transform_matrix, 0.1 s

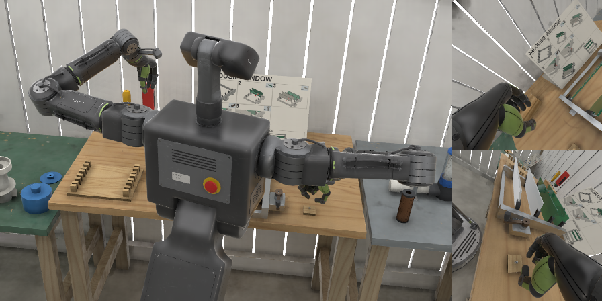R 373 -225 39, 2 1 -100, 25 97 1, 7, tips 17 31 106, 18 63 108, 6 43 75, -10 40 67, -21 39 60. L 420 395 302, 0 0 -100, -100 0 0, 26, tips 15 -26 125, 21 -67 125, 4 -67 125, -13 -68 122, -28 -70 109. Base. Camera -1128 -482 1134, 80 30 -52, 37 -93 3
right matrix: -0.968 0.252 0.016 0.373 0.252 0.968 0.005 -0.225 -0.015 0.009 -1.000 0.039; gripper: 0.007; thumb: 0.017 0.031 0.106; index: 0.018 0.063 0.108; middle: 0.006 0.043 0.075; ring: -0.010 0.040 0.067; little: -0.021 0.039 0.060
left matrix: -0.002 -1.000 -0.004 0.420 -1.000 0.002 0.004 0.395 -0.004 0.004 -1.000 0.302; gripper: 0.026; thumb: 0.015 -0.026 0.125; index: 0.021 -0.067 0.125; middle: 0.004 -0.067 0.125; ring: -0.013 -0.068 0.122; little: -0.028 -0.070 0.109
base: 0.000 0.000 0.000

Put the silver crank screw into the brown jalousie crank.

right matrix: -0.968 0.252 0.016 0.374 0.252 0.968 0.004 -0.225 -0.014 0.008 -1.000 0.036; gripper: 0.008; middle: 0.006 0.044 0.075; ring: -0.010 0.039 0.066
left matrix: -0.002 -1.000 -0.005 0.419 -1.000 0.002 0.004 0.395 -0.004 0.005 -1.000 0.302
